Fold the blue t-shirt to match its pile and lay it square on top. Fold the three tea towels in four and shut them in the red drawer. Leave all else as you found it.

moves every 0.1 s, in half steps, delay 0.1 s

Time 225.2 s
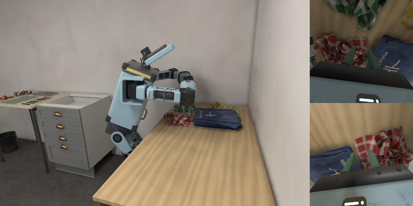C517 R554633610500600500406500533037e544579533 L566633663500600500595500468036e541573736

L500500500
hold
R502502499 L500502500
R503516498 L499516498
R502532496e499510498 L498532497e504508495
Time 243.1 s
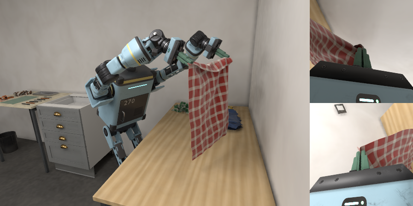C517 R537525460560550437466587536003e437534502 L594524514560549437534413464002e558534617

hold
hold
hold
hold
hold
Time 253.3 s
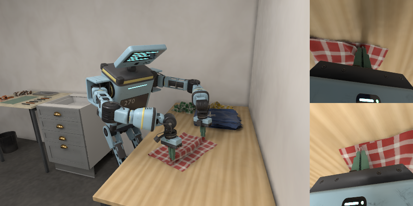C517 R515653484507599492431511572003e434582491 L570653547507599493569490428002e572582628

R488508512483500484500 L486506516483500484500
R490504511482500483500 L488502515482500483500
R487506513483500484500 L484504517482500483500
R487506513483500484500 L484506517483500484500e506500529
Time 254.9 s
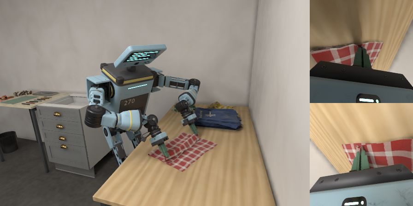C517 R509652491541581457444559558003e417586487 L562651556541581457555441442002e575586646

R502484499487500487500 L503478498487500487500
R505486497488500488500e497498499 L504482495487500487500
R508488490487500489500 L508486490488500488500
R515488486487500489500 L516488483488500488500
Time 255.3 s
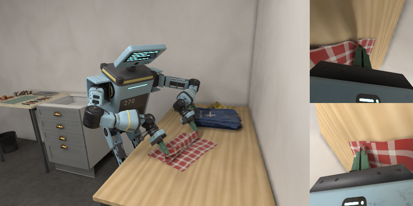C517 R509649490548573451450569553003e416586486 L563647555547573450550431447002e575587647

R519492481489500490500 L523492476488500488500
R522492475490500492500 L527492472489500490500e499500491
R524496474493500493500 L529496471493500493500e499496487
R526500473 L531500470495500496500
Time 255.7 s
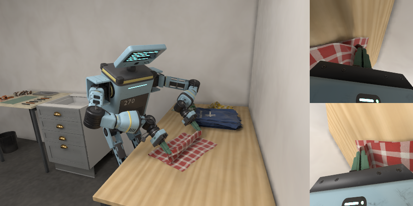C517 R514647486553564444456577546003e418588487 L568645549553564444544423454002e575588645

R528510469499500498500 L535510465
R529518471 L535520465
R521524480501500502500 L525526475503500501500
R510524489502500503500 L512528488505500504500
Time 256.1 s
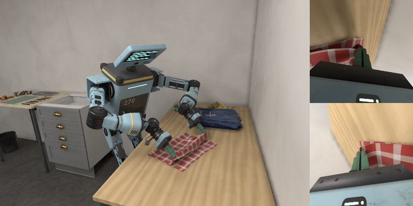C517 R519649480554563444457578545003e420589488 L574647543554562443543422455002e574589642

R502524496507500507500 L503530498508500509500
R501524497512500512500 L500530500511500510500
R502514499509500506500 L502518499507500507500
hold
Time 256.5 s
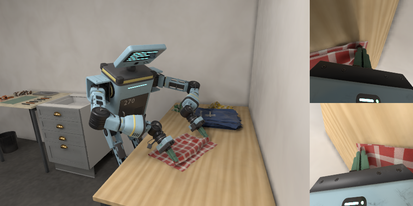C517 R521655478550569448452572550003e423590489 L576654541550569448547428450002e573590639

L500500500
hold
hold
R498502501509500511500 L496502505510500508500
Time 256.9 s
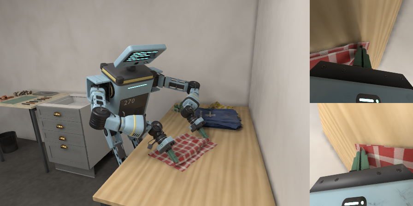C517 R521655478550570448452572550003e423590489 L576654541550569448548428450002e573590639

R498504501519502519500e518474498 L492504510519500516500e504474488
R499504503522502521500 L491502508520500518500e503470486
R499504503522500521500 L491504508521500520500
R499502503522500521500 L493502507520500521500
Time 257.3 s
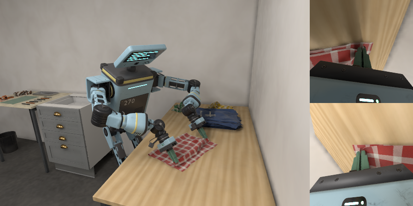C517 R520656479539582458444558559003e427585489 L574655543541580457555441441002e573585636

R497504502521500520500 L491504508520500521500
R497504502521500520500 L493504507521500520500
R498504501522500521500 L494504506522500521500
R501502502522500521500 L494504506522500521500
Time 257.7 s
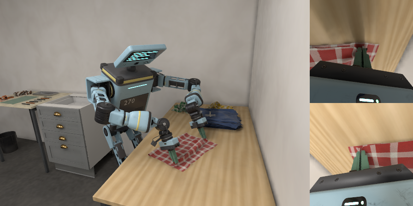C517 R520656479526593473436537567003e433583491 L573656544528592471563460433002e573583632

R501502502520500521500 L494504506522500521500
R498502501520500521500 L494504506522500521500
R498504501521500520500 L494504506522500521500
R499504503521500520500 L494504506524500523500
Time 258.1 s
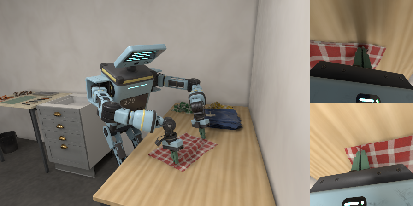C517 R520657480510599489432515572003e441584495 L571657545512599488568483428002e571583626

R498504504519500519500 L496504505522498521500
R498502501512502512500 L497502502515500512500
hold
hold
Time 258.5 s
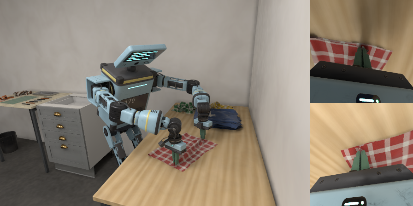C517 R520658480500600501432499573003e447585498 L570657546500600501569501427002e569584621

hold
R500500500
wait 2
L503502501
hold
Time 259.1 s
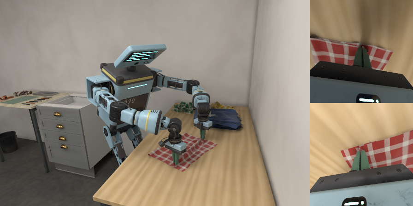C517 R519658480500600500432500573003e447585498 L570657546500600501568501427002e569584621

hold
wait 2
R500502500
hold
R500504500
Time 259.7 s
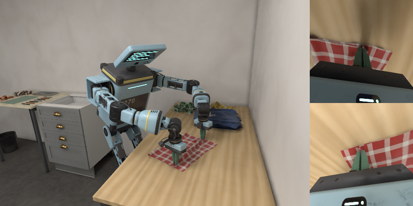C517 R520658480500600500432500573003e447586498 L571657546500600501568501427002e569584621

hold
R500504500
hold
hold
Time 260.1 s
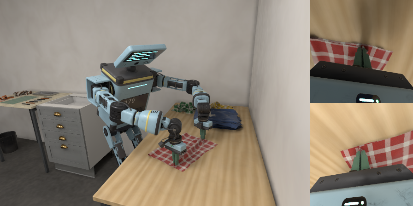C517 R520658480500600500432500573003e447586499 L571657546500600501568501427002e569584621

hold
hold
R500502500
hold
R500504500
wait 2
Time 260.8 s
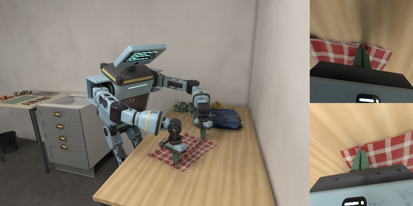C517 R520659480500600500432500573003e447586499 L571657546500600501568501427002e569584621

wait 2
R499502498
hold
R500504500
hold
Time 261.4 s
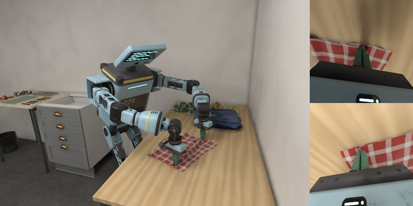C517 R520659480500600500432500573003e447586499 L571657546500600501568501427002e569584621

hold
R506502491500498500540 L504498495500500500538
R514502484500498500540 L508496490
R517500482500500500537 L512496488e496492486
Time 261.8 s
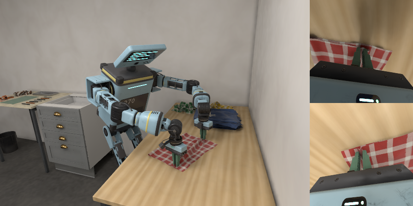C517 R521660478500600500431500572024e449587501 L572657545500600501568501427022e568584620

R517500485 L510496489
R511500491 L506496494
hold
hold
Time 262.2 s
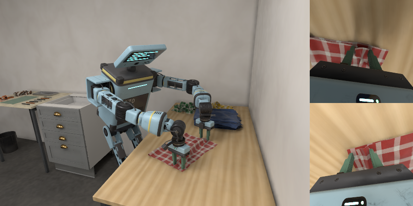C517 R523659476500600500431500573046e454587504 L573656544500600501568501427040e568583618

hold
L498492497498498501491
L494486494498498501492
L491488494
L490494492
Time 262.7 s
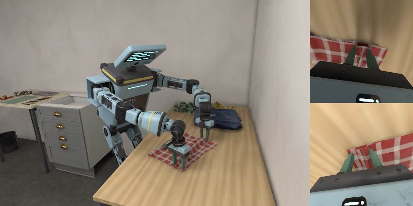C517 R523659476500600500431500573046e453587504 L573655543500600500569500428032e568582618

L489500490
L488504488
L490508492
L494510494
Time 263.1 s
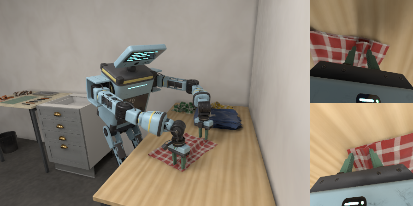C517 R523659476500600500431500573046e453587504 L570655541500600500569500428032e567582616

L498514497499500498500
L500516500
L500512500
hold
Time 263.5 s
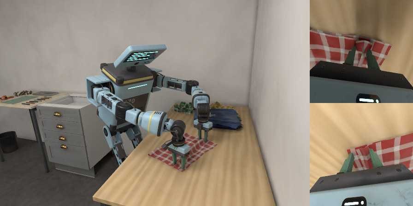C517 R523659476500600500431500573046e453587503 L569657540500600500569500428032e566584616

hold
hold
L500500500500500500491
L498500501
hold
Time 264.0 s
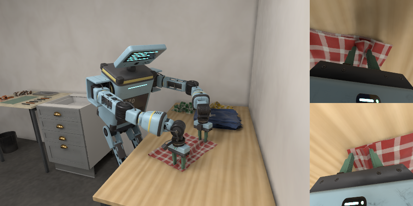C517 R523659476500600500431500573046e453587503 L569658540500600500569499428024e566584616

L501500502500500500491
hold
L500500500500500500494
hold
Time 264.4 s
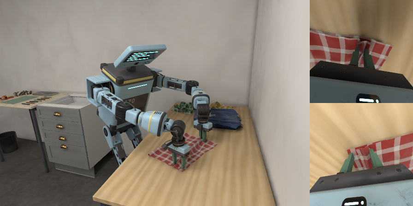C517 R523659476500600500431500573046e453587503 L569658541500600500569499428008e566584616

L500500500500500500497
hold
L500500500500500500497
hold
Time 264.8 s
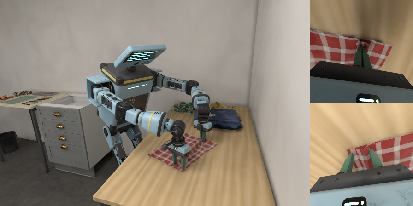C517 R523659476500600500431500573046e453587503 L569658541500600500569499428003e566584616

hold
L498500501
hold
hold
hold
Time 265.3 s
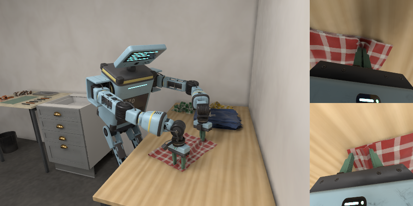C517 R523659476500600500431500573046e453587503 L569658541500600500569499428002e567584616

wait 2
L498496504490500492500
L495488508481500481500
L493486511478500479500
L490490511479500480500e518484541
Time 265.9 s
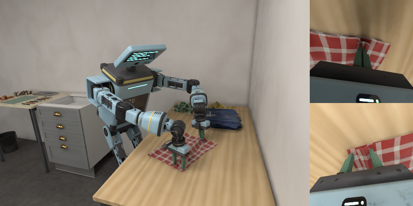C517 R523659476500600500431500573046e453587504 L568656542512599488568483429002e570582623

L488498512479500480500
L487500513479500480500
L484500517480500479500
L483500518481500481500
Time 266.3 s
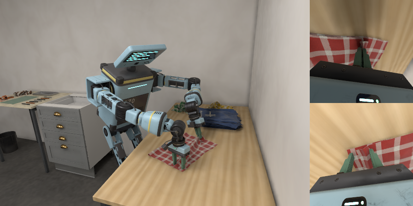C517 R523659476500600500431500573046e453587504 L565655545526592472564462433002e573581631

L483502518482500483500
L483502518482500483500
L479502520483500484500
L478502521486500485500
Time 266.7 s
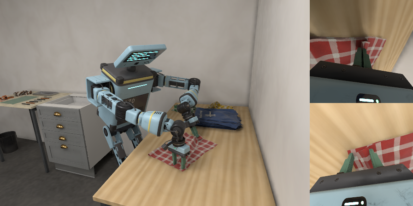C517 R523659476500600500431500573046e453587504 L561655549536585461559447439002e574583635

L477506524487500487500
L479506522488500488500e500514512
L488504515493500493500
L496500505
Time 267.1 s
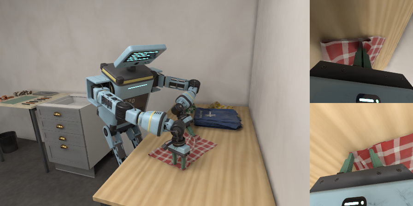C517 R523659476500600500431500573046e453587503 L556656554544577453553436445002e574587639

hold
hold
L502498499499500498500
L504492495494500494500
L509486492488500488500
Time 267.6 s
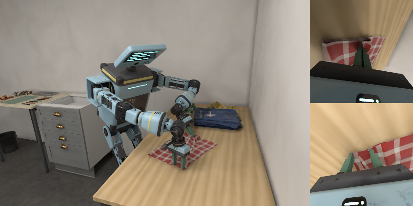C517 R523659476500600500431500573046e453587503 L557655553546575452552434446002e574588639

L513486490487500487500
L513488487488502488500
L517490485492502491500
L522492482493500493500
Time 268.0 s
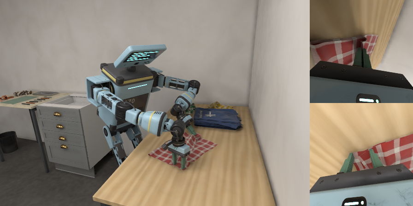C517 R523659476500600500431500573046e453587503 L560653551551567446545425451002e574589640

L524494478494500494500
L528496476495500496500
L531496474496500498500e499492491
L533498473
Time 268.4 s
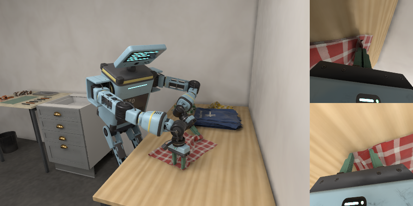C517 R523659476500600500431500573046e453587504 L566652545554563444543422454002e573588638

L533500473499500498500
L533502473
L532504471
L528508473
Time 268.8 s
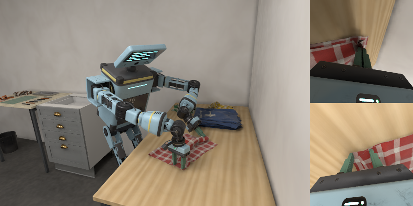C517 R523659476500600500431500573046e453587504 L573652539554562443543422455002e573588635

L518506484
hold
hold
hold
hold
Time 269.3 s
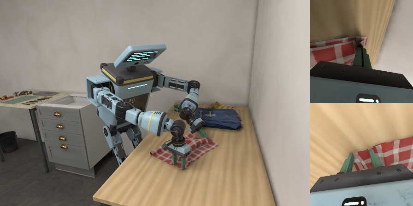C517 R523659476500600500431500573046e453587504 L575653537554562443543422455002e573588634

L500500500500500500528
hold
hold
hold
hold
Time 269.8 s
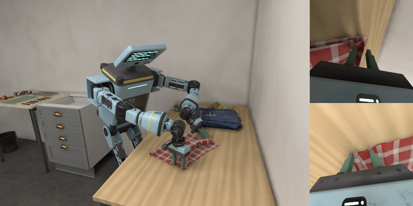C517 R523659476500600500431500573046e453587504 L575653537554562443543422455030e573588634

hold
hold
hold
R500494500 L498484504506500506500
R500488500 L495468508513500513500e507460500
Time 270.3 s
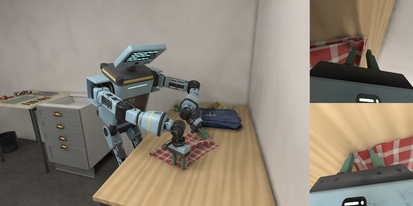C517 R523659476500600500431500573046e453587503 L575652537553564444544423453030e573587635

R500484500 L494466506515500517500e507454496
R500486500 L496476505518498517500
R500488500 L499486503519498519500
R500486500 L502494499519500519500
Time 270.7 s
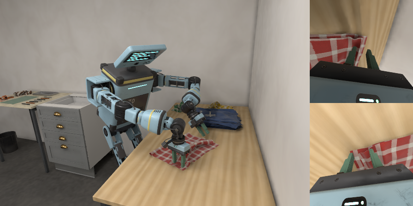C517 R523656476500600500431500573046e452585502 L575646538544577454554436445030e574578633

R500488500 L503500498520500518500
R500488500 L505500497521500520500
R500488500 L509502495520500521500
R500488500 L512502493520500521500
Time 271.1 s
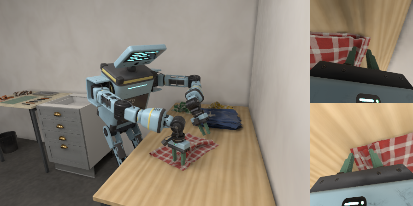C517 R523653476500600500431500573046e452584502 L576646538533588465561452437030e573576630

R502490499 L514504492522500521500
R503490498 L517504490524500523500
R505490497 L520508487524500523500
R507490496 L520510487524500523500
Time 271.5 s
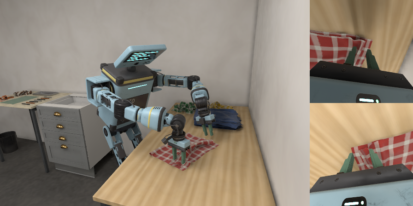C517 R524651476500600500431500573046e453583502 L580647535516597484567477430030e569576620

R509492495 L519508486521500520500
R510492496 L519508486520500518500
R505494497 L517508490517500516500
R503498498 L510504494508500509500
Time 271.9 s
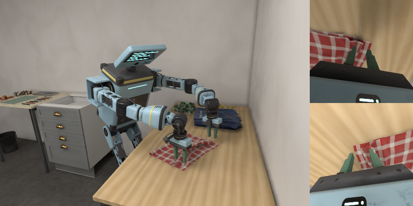C517 R526649475500600500431500573046e455582504 L584649532501600499569499428030e561580606

hold
hold
hold
R509508499493500493491 L511508487495500491500
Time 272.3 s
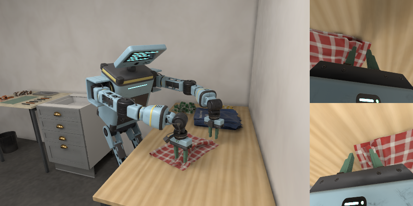C517 R526649475500600500431500573046e456582504 L584649532499600500569500428030e560580604

R520516497487500487500 L519516474489500486500
R518518498488500488491 L516520476489500486500e495504496
R514518501491500494493 L511518484492500491500e496502498
R508520502495500496500 L506520491495500496500
